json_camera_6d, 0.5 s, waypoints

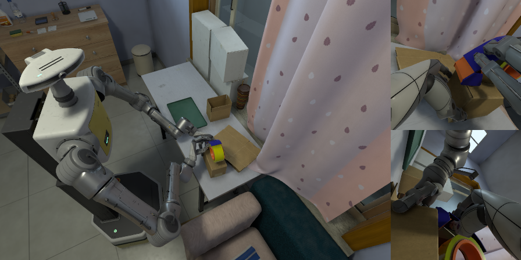R 79 64 1173, 92 -37 17, -39 -91 12, 0, tips 17 43 133, 25 56 136, 6 56 134, -10 55 130. L 90 130 1259, 27 95 -15, -95 24 -18, 57, tips 11 -2 134, 16 -101 135, 7 -48 68, -11 -47 60. Base. Camera 1881, 0 -61 -79
{"right": {"position": [0.079, 0.064, 1.173], "rotation": [-0.106, 0.176, 0.979, -0.386, -0.914, 0.122], "gripper": 0.000, "thumb": [0.017, 0.043, 0.133], "index": [0.025, 0.056, 0.136], "middle": [0.006, 0.056, 0.134], "ring": [-0.010, 0.055, 0.130]}, "left": {"position": [0.090, 0.130, 1.259], "rotation": [0.136, -0.193, -0.972, -0.953, 0.243, -0.181], "gripper": 0.057, "thumb": [0.011, -0.002, 0.134], "index": [0.016, -0.101, 0.135], "middle": [0.007, -0.048, 0.068], "ring": [-0.011, -0.047, 0.060]}, "base": [0.000, 0.000, 0.000]}

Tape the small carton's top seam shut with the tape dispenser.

{"right": {"position": [0.079, 0.066, 1.178], "rotation": [-0.107, 0.211, 0.972, -0.392, -0.907, 0.154], "gripper": 0.000, "thumb": [0.011, 0.076, 0.116], "index": [0.019, 0.029, 0.121], "middle": [0.006, 0.051, 0.131], "ring": [-0.011, 0.051, 0.129]}, "left": {"position": [0.090, 0.130, 1.258], "rotation": [0.135, -0.192, -0.972, -0.953, 0.242, -0.180], "gripper": 0.042, "thumb": [0.011, -0.047, 0.128], "index": [0.019, -0.056, 0.130], "middle": [0.007, -0.048, 0.068], "ring": [-0.012, -0.047, 0.060]}, "base": [0.000, 0.000, 0.000]}
